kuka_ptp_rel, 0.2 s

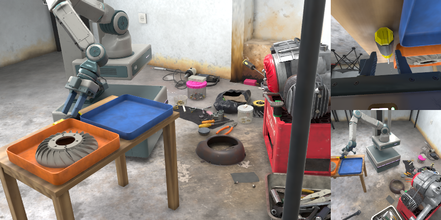R joints 114 57 53 108 63 -59 119, 126 -621 465, -26 -66 -71, 92 -38 1, 38. Torso joints 99. Base. Camera 746 -1589 952, -25 87 -42, 97 25 -6

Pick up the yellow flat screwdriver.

PTP_REL {A1 -0.30, A2 0.52, A3 -0.36, A4 -0.13, A5 -0.44, A6 -0.24, A7 0.59}
